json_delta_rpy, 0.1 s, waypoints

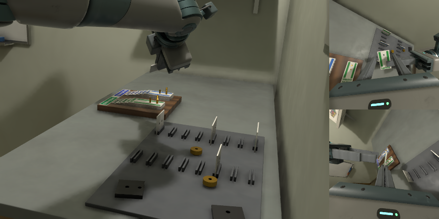R 585 -283 180, 20 83 -52, 24 -55 -80, 1. L 614 -247 216, 24 -55 -80, -20 -83 51, 63. Base. Camera 292 -1109 338, 33 89 -30, 94 -33 6

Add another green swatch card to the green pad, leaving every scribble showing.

{"right": {"position": {"x": -0.3, "y": -0.3, "z": -0.3}, "rotation": {"roll": 0.1, "pitch": 0.0, "yaw": 0.0}, "grip": 0.00}, "left": {"position": {"x": 5.1, "y": -8.6, "z": -11.5}, "rotation": {"roll": 0.5, "pitch": -0.1, "yaw": 0.0}}, "base": {"forward": 0.3, "left": 0.5, "turn_left": 0.0}}
